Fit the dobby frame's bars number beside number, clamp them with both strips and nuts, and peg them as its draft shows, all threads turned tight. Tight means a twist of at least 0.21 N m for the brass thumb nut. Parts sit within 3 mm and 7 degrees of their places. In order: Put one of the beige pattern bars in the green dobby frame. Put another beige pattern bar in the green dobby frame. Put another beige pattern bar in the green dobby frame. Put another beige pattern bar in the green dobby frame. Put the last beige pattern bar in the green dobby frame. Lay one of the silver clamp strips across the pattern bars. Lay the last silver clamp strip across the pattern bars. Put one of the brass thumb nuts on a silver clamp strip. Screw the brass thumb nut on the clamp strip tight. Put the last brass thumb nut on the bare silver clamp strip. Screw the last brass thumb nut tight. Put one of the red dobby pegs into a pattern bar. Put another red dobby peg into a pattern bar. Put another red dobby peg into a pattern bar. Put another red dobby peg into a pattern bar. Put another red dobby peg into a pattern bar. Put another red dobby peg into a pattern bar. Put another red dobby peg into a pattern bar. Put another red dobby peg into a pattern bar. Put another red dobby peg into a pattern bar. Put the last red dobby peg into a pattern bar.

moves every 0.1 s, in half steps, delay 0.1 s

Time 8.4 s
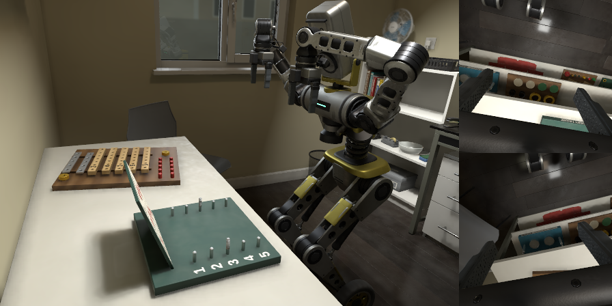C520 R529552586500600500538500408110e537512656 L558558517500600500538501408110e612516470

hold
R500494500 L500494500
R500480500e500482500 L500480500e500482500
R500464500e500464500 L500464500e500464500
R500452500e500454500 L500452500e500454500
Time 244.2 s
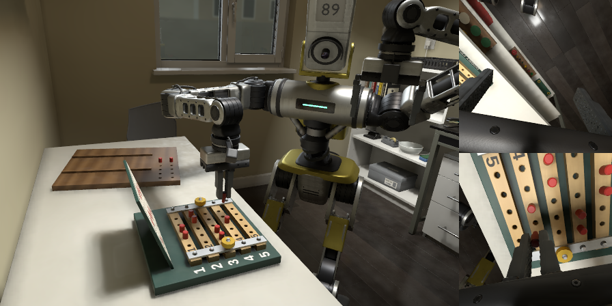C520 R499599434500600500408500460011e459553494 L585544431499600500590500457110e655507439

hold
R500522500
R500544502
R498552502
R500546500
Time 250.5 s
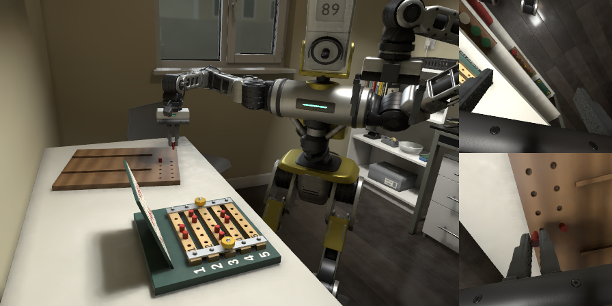C520 R453598524499600500402499478011e471548592 L585544432499600500590501457110e655507439

R555500405500496500500
R555502405500494498500
R555500405500494498500
R555502407498496500500
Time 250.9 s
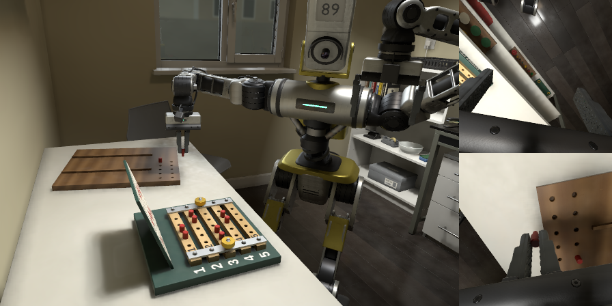C520 R465598504500600501403500475011e456550572 L585544431499600500590500457110e655507439

R555502407498496500500
R555500405498494500500
R555500405500494500500e471512369
R555500405500496500500e482508373
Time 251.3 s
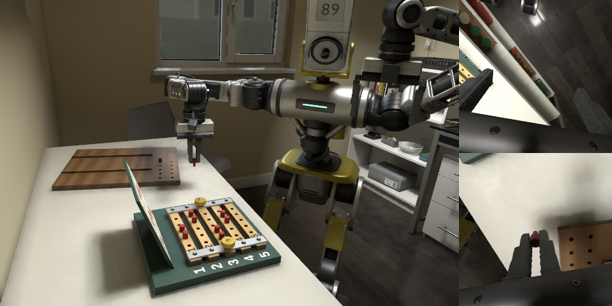C520 R475598487500600500404500472011e448553553 L585544431499600500590500457110e655507439

R555500405498496500500
R555502405498494500500
R555502407500494500500
R557502408500494500500
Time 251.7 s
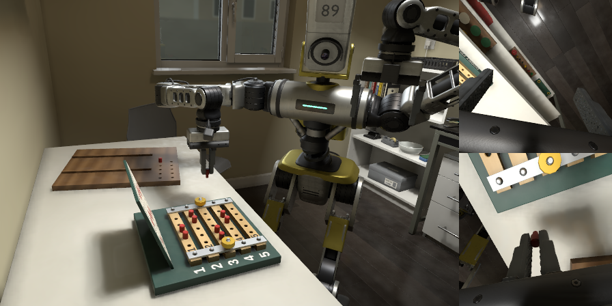C520 R489598464500600500405500468011e448555519 L585544431499600500590500457110e655507439

R555500405
R555500405498496500500
R555500405498494500500
R555500407498494500500
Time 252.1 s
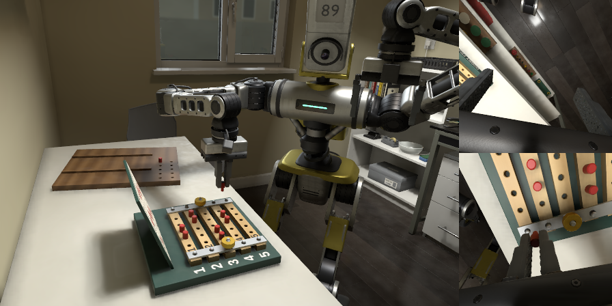C520 R500599445500600501406500465011e458555497 L585544431499600500590500457110e655507439

R555500407498494500500
R555502407498494500500
R548502418
R536500438498496500500
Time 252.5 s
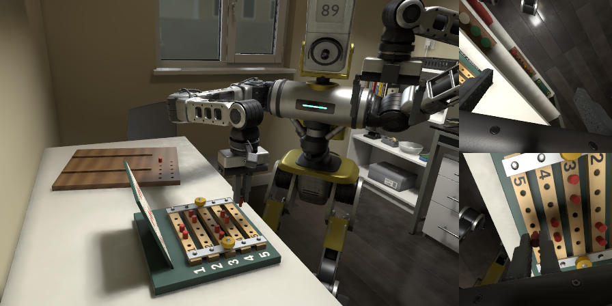C520 R511599427500600501408500461011e468554484 L585544431499600500590500457110e655507439

R521500461
R508500483
hold
R498500500
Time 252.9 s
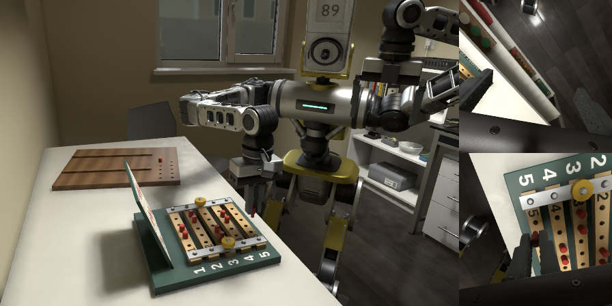C520 R516599418500600500408500460011e476554477 L585544431499600500590500457110e655507439

hold
R500512500
R500532500
R500548502
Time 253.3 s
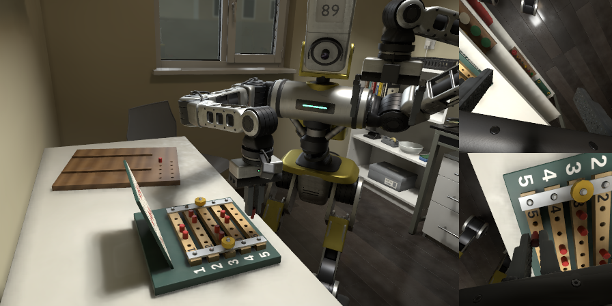C520 R516602418500600500408500460011e475555477 L585544431499600500590501457110e655507439

R500550502
R500542500
R500534500
R500524500
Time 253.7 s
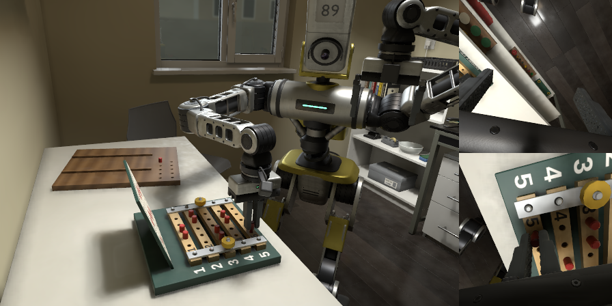C520 R516611418500600500408500460011e475560478 L585544431499600500590501457110e655507439

R500512500
hold
hold
R500502500500500500511
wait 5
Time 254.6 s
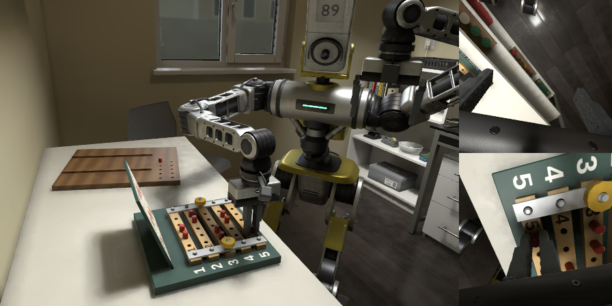C520 R516612418500600500408500460011e475560478 L585544431499600500590501457110e655507439

hold
hold
R500486500
R500462500
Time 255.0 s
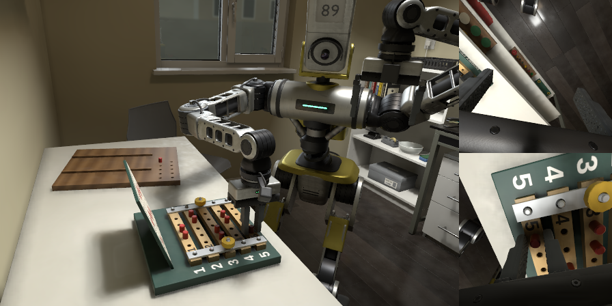C520 R516612418500600500408500460022e475560478 L585544431499600500590501457110e655507439

R488448518
R467454548500502500500
R447472576500506500500
R438488589500506500500
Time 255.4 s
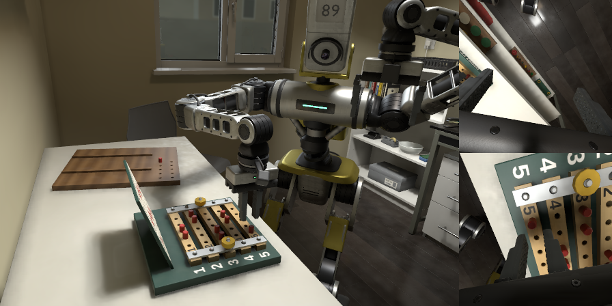C520 R512603425500600500408500461022e467556485 L585544431499600500590501457110e655507439

R435500594502506500500
R434506596
R434506596502504500500e443496604
R434506596502506500500
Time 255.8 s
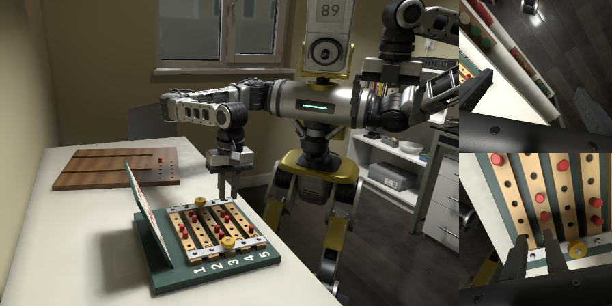C520 R498603445500600499407499464022e453557505 L585544431499600500590501457110e655507439

R435506594502506500500
R437506595502506498500
R435504594
R434504596500504500500
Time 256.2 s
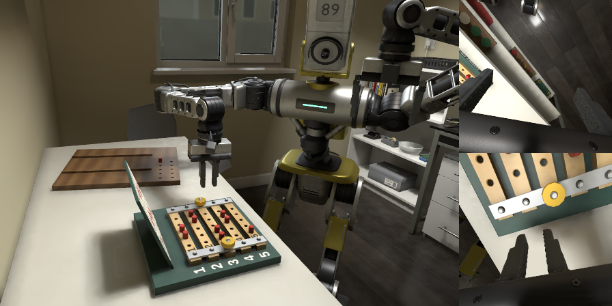C520 R484604465500600500405500468022e447556530 L585544431499600500590501457110e655507439

R435504594500506500500
R435504594502506500500
R435506594502506500500
R437506595
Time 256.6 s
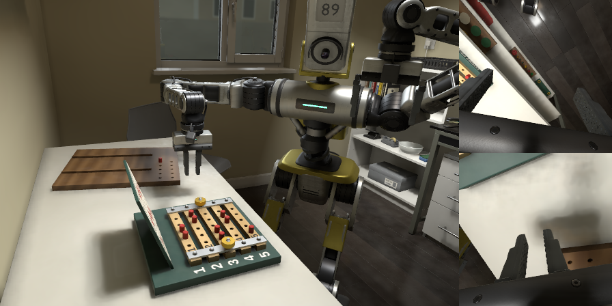C520 R472605483500600500404500471022e448554551 L585544431499600500590501457110e655507439

R437504595500504500500
R435504594500506500500
R434504596502506500500e557484594
R434504596502506500500e560488582
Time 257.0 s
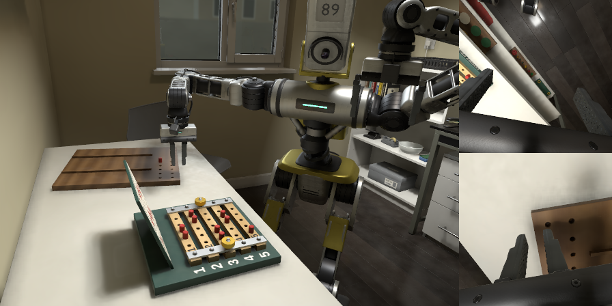C520 R456606505500600500403500475022e461548580 L585544431499600500590501457110e655507439

R435504594500506500500e557488566
R435504592e554488555
R443504582502504502500e544494542
R455504566502504502500e533492528
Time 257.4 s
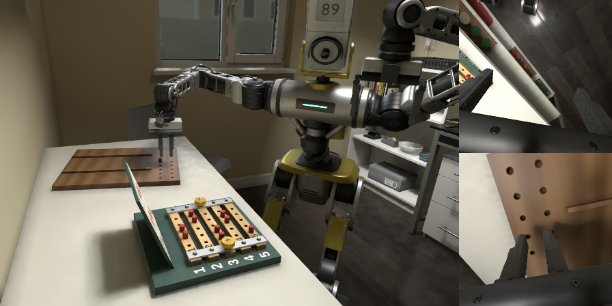C520 R442607525500600500402500479022e472546592 L585544431499600500590501457110e655507439

R471502541e517496514
R488500518e507502506
R497498503500500500500e502496500
Re498498498
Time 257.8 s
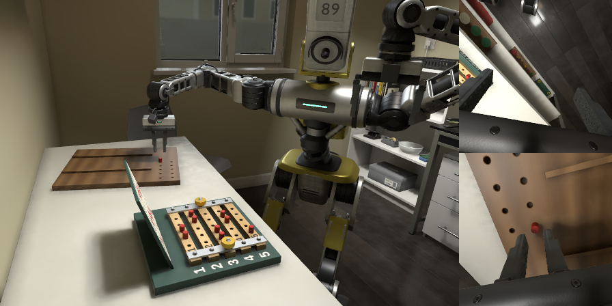C520 R437607532500600500402499480022e474546594 L585544431499600500590501457110e655506439

R500500498
hold
hold
hold
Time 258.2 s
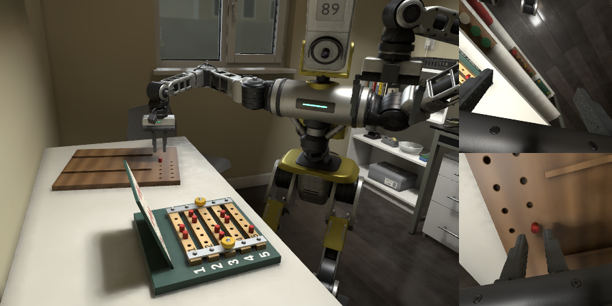C520 R437607532500600500402500480022e474545594 L585544431499600500590501457110e655507439

R500520500
R500540500
R500546500
R500540500
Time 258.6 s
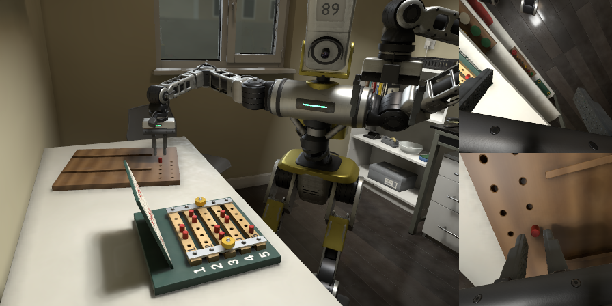C520 R438612532500600500402500480022e474545593 L585544431499600500590501457110e655507439

R500524500
hold
hold
hold
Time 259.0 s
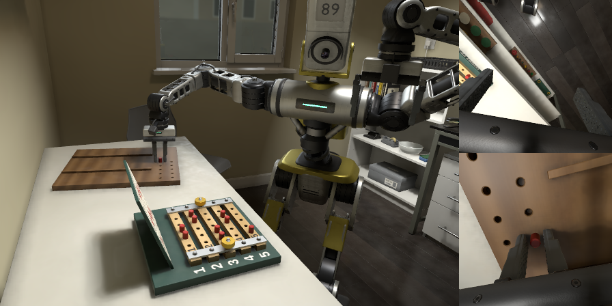C520 R437617532500600500402500480022e473545593 L585544431499600500590501457110e655507439

R500500500500500500478
hold
hold
hold
R500488500
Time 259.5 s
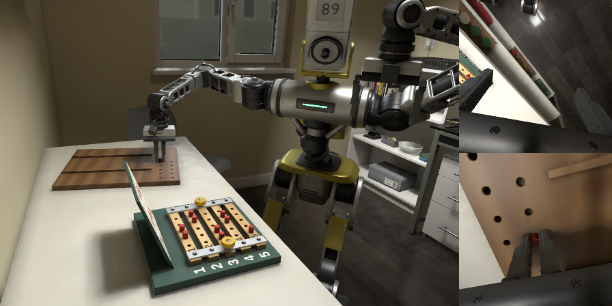C520 R437617532500600500402500480011e473545593 L585544431499600500590501457110e655507439

R500466500
R503440495e507502506
R511418486e502508502
R526422467500498500500
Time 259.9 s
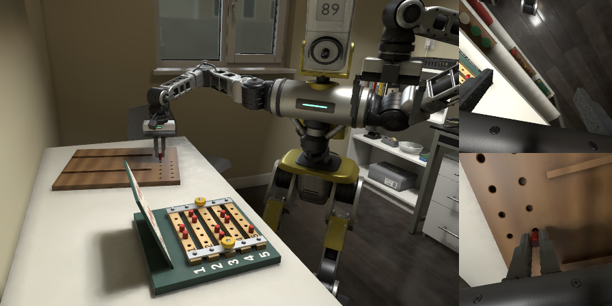C520 R438610532500600500402499480011e474545594 L585544431499600500590501457110e655507439

R543448442500496500500
R558478422502494498500
R563494415500494498500
R566500414500494500500
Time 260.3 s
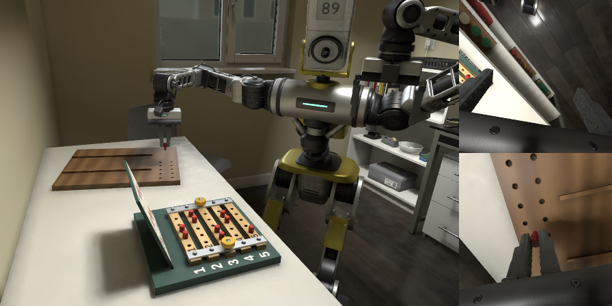C520 R448598519500600501403500477011e466546586 L585544431499600500590500457110e655506439

R566502414498494500500
R566502414498494500500
R565502416500494498500
R566502414500494500500
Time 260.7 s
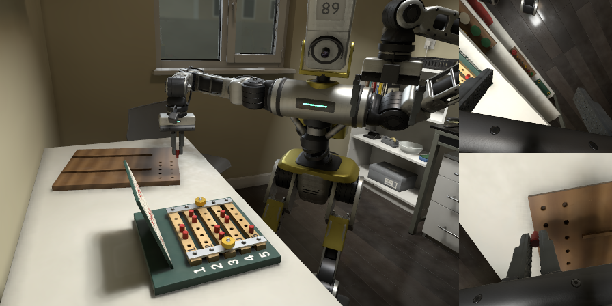C520 R462598501499600500404500473011e454549569 L585544431499600500590500457110e655506439

R566502414500494500500
R566500414498494500500
R563500415498494500500
R564502413498494500500
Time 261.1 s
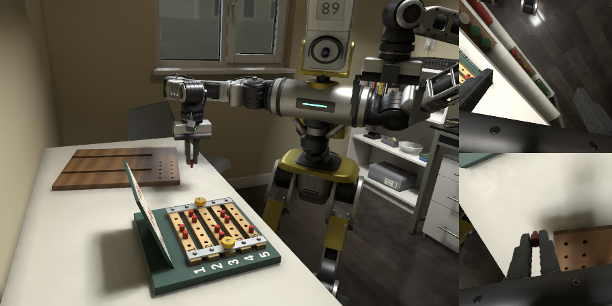C520 R476598482500600500405500468011e447554545 L585544431499600500590500457110e655506439

R566502414500494500500e497510379
R566500414500494500500
R565500416500494500500
R565502416498494500500
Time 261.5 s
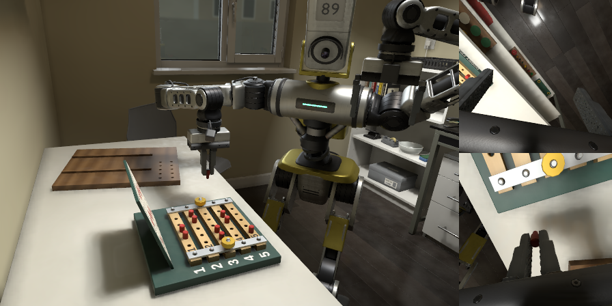C520 R489598464499600501407500464011e449556518 L585544431499600500590500457110e655506439

R563502415498494500500
R557500426498494500500
R543500444
R526500467498498500500
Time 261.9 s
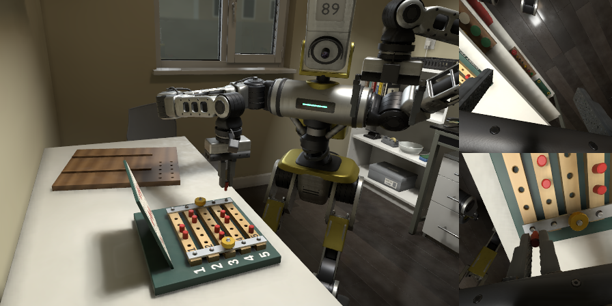C520 R501599449499600500408500461011e455557503 L585544431499600500590500457110e655506439

R511500486
hold
hold
R498522502
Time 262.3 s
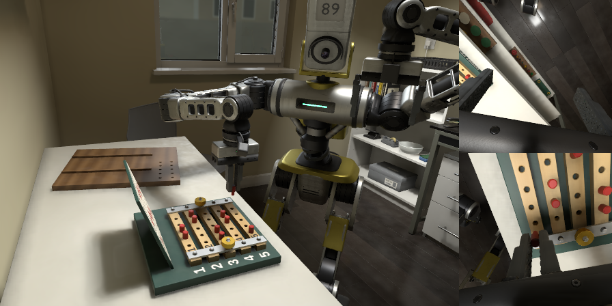C520 R505599445500600500408499460011e457557498 L585544431499600500590500457110e655506439

R500544502
R500552502
R500546500
R500540500
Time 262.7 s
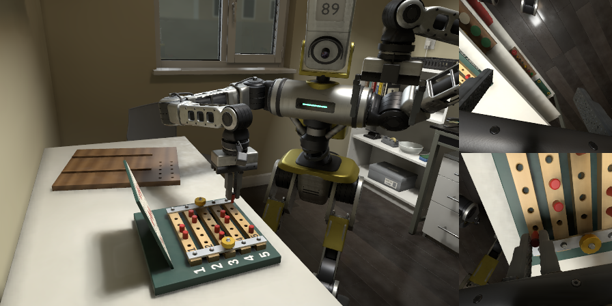C520 R504606445500600500408500460011e457561499 L585544431499600500590501457110e655506439

R500530500
R500518500
hold
hold
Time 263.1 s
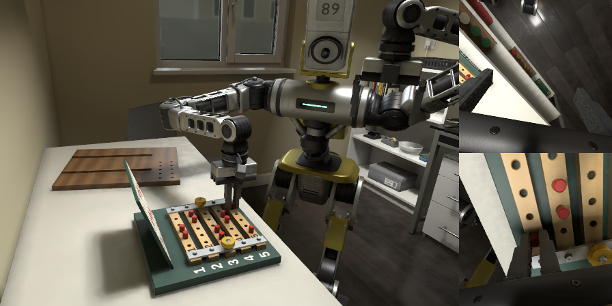C520 R504612445500600500408499460011e457564500 L585544431499600500590501457110e655506439

hold
R500502500502500498511
hold
R500502500500500500500
hold
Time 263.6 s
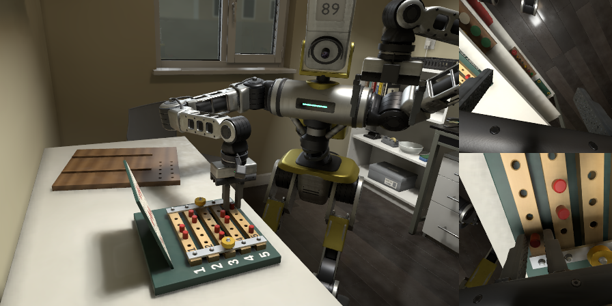C520 R504613445500600501408500460022e457564499 L585544431499600500590501457110e655506439

R500488500
R500468500
R500452500
R500448500
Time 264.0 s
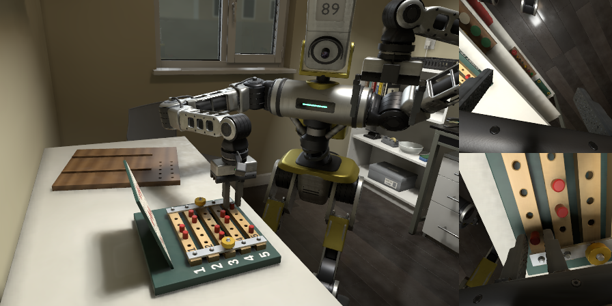C520 R504610445500600500408500460022e457562499 L585544431499600500590501457110e655506439

R500462500
R500482500
hold
hold
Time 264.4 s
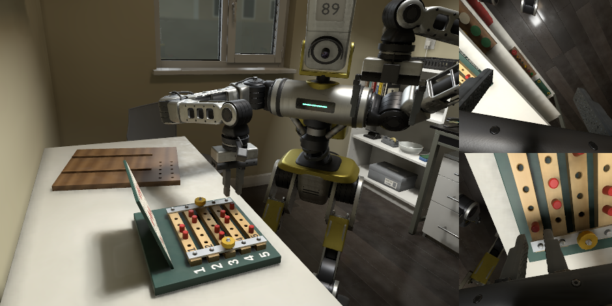C520 R504602445500600500408500460022e457559498 L585544431499600500590501457110e655506439

hold
R490492518500500500540
R479484540500500500540
R466476564500500500540e468484563
R456470579500500500540e464478580
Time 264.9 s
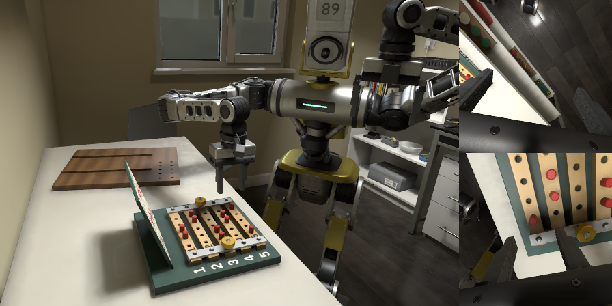C520 R501600451500600500408500460062e453557506 L585544431499600500590501457110e655506439

R453466586500500500540
R452466590502500500514
R452464590
R452466590
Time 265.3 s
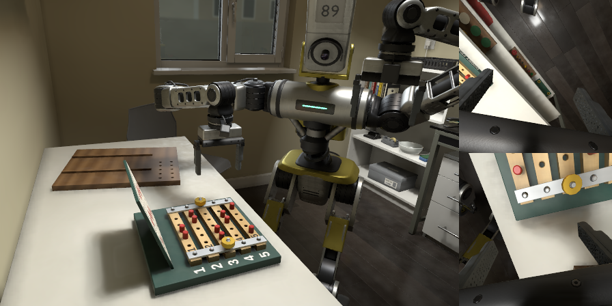C520 R491592469500600500408500460109e447554527 L585544431499600500590501457110e655507439

R454466588
R455468586
R462474570
R473482547
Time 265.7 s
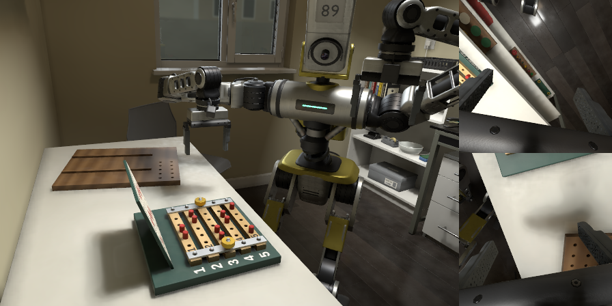C520 R482585487500600500408500460109e448551549 L585544431499600500590501457110e655507439

R487490524
hold
hold
hold
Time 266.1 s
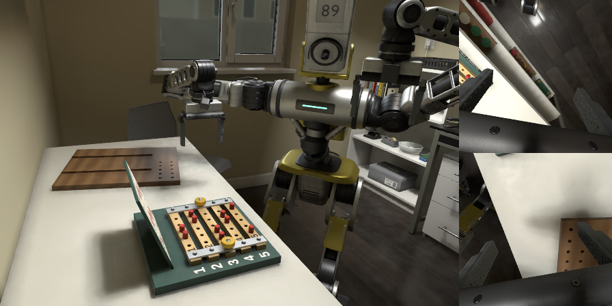C520 R479584492500600500408500460109e448551553 L585544431499600500590501457110e655507439

hold
hold
hold
hold
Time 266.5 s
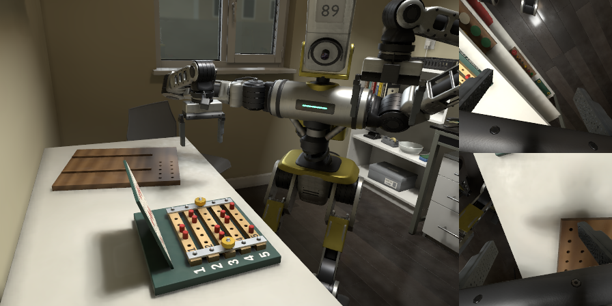C520 R479584492500600500408500460109e448551553 L585544431499600500590501457110e655507439

hold
hold
hold
hold
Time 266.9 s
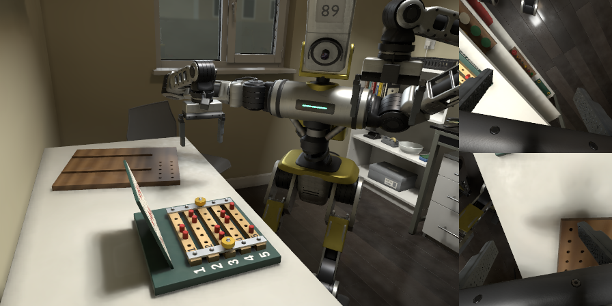C520 R479584492500600500408500460109e448551553 L585544431499600500590501457110e655507439

done
